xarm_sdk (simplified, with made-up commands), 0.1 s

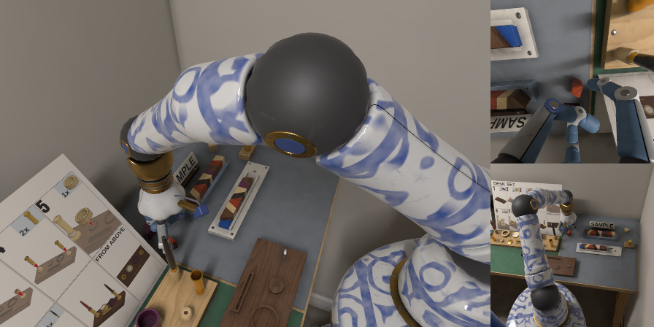R 551 -125 47, 1 0 -100, 78 63 1, 49, tips 0 28 102, 30 17 147, -30 17 146. Base. Camera 348 259 606, 8 -73 -67, -100 -9 -2
arm.set_servo_cartesian([551.1, -125.5, 47.2, 179.5, 0.3, 129.1])
arm.set_gripper_position(290)
arm.move_thumb(0.0, 28.3, 102.3)
arm.move_index(29.8, 17.3, 146.6)
arm.move_middle(-29.5, 16.8, 146.3)
base.move(0.0, 0.0, 0.0)

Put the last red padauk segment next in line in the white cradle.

arm.set_servo_cartesian([551.2, -125.4, 43.0, 179.5, 0.2, 129.1])
arm.set_gripper_position(291)
arm.move_thumb(0.0, 28.4, 102.3)
arm.move_index(30.4, 18.1, 145.8)
arm.move_middle(-29.4, 16.7, 146.3)
base.move(0.0, 0.1, 0.0)
